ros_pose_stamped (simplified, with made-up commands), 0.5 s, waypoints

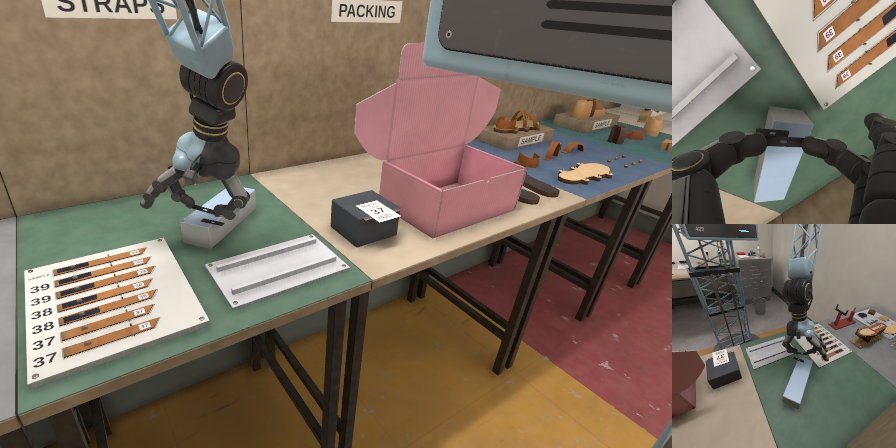R 747 128 93, 25 5 -97, 72 65 22, 40, tips 0 -32 158, 30 106 170, 0 31 160, -30 106 170. Base. Camera 12 442 496, 64 -60 -49, -66 -75 5
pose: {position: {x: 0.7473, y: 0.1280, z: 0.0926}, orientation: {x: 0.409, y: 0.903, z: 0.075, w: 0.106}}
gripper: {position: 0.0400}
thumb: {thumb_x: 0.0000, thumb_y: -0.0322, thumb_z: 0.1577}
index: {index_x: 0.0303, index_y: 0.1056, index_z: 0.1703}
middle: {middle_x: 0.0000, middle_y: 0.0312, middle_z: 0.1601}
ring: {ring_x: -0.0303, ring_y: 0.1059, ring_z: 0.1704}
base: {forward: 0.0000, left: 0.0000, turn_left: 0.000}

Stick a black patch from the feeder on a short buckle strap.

pose: {position: {x: 0.6704, y: 0.2961, z: 0.0999}, orientation: {x: 0.229, y: 0.954, z: 0.125, w: 0.147}}
gripper: {position: 0.0252}
thumb: {thumb_x: 0.0000, thumb_y: -0.0298, thumb_z: 0.1569}
index: {index_x: 0.0303, index_y: 0.1058, index_z: 0.1701}
middle: {middle_x: 0.0000, middle_y: 0.0283, middle_z: 0.1581}
ring: {ring_x: -0.0303, ring_y: 0.1056, ring_z: 0.1707}
